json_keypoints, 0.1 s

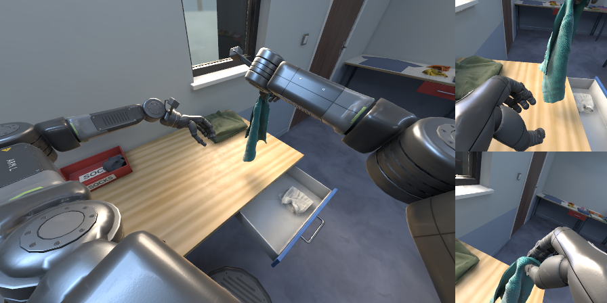R 601 199 1197, 38 28 -88, 92 -25 31, 0, tips 13 47 122, 19 57 125, 4 56 125, -13 51 122, -27 53 109. L 440 352 1045, -2 -64 -77, -100 3 0, 41, tips 15 -19 124, 21 -75 125, 4 -75 125, -13 -76 122, -28 -78 109. Base. Head 30 44. Camera 68 45 1442, 62 36 -70, 50 -87 0
{"right": {"points": [555.8, 165.7, 1302.4, 592.1, 202.0, 1193.5, 610.4, 196.9, 1199.7], "thumb": [13.4, 46.7, 121.7], "index": [19.2, 57.4, 125.5], "middle": [3.7, 56.0, 124.6], "ring": [-12.7, 51.4, 121.7], "little": [-27.4, 53.4, 109.4]}, "left": {"points": [442.4, 429.5, 1136.8, 409.8, 353.2, 1044.9, 471.1, 351.4, 1045.1], "thumb": [15.0, -18.7, 124.4], "index": [21.3, -74.9, 125.4], "middle": [4.0, -75.2, 125.3], "ring": [-12.6, -75.6, 122.0], "little": [-27.9, -77.6, 109.1]}, "base": [0.0, 0.0, 0.000], "head": [0.522, 0.766]}

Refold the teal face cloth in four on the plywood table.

{"right": {"points": [555.9, 165.7, 1302.5, 592.2, 202.0, 1193.6, 610.5, 196.9, 1199.8], "thumb": [19.5, 71.7, 107.7], "index": [19.6, 38.2, 117.3], "middle": [4.1, 47.7, 120.9], "little": [-27.4, 53.3, 109.4]}, "left": {"points": [451.0, 398.7, 1123.0, 411.5, 328.2, 1029.1, 472.7, 326.5, 1024.7], "thumb": [14.6, -18.9, 124.4], "index": [21.2, -74.9, 125.4], "middle": [4.1, -75.3, 125.3], "ring": [-12.5, -75.7, 122.0], "little": [-28.0, -78.1, 109.1]}, "base": [0.0, 0.1, 0.001]}
